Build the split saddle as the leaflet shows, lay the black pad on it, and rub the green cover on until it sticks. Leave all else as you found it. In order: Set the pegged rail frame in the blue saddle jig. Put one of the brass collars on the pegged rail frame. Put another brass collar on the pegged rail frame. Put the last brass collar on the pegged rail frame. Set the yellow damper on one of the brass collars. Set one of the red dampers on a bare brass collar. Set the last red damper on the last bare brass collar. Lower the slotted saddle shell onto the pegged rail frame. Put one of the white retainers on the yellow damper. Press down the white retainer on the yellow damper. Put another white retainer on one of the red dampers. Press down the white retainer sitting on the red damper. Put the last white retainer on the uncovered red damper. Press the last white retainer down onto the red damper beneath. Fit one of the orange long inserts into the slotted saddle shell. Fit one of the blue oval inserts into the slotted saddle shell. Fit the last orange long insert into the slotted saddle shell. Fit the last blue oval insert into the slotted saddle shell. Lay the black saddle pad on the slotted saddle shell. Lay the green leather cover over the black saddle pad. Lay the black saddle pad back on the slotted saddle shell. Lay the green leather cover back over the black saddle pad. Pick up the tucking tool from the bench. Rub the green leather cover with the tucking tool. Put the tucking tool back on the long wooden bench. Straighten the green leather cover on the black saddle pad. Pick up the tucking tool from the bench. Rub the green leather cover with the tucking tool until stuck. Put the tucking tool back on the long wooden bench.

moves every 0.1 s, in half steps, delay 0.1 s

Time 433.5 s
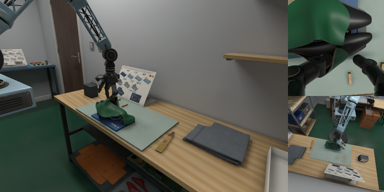C521 R450593482500600499437501578034t500481676i530624657m500539681r470625657e392428451

Rm500487499
Rm500488499
Rt500506500m500492497
Rm500484495
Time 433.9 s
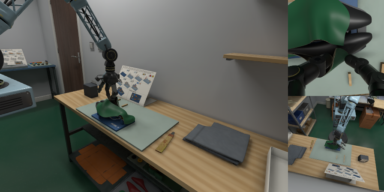C521 R450593482500600499437501578019t500482676i530624657m500524680r470625657e392428451

Rm500484495
Rm500485494
Rm500485493
Rm500486493
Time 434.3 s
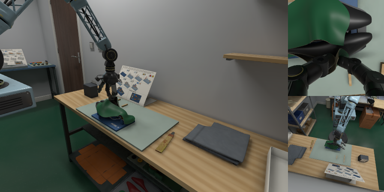C521 R450593482500600499437501578000t500486676i530624657m500509674r470625657e392428451

Rm500486492
Rm500486492
Rm500487492
Rm500487492
hold
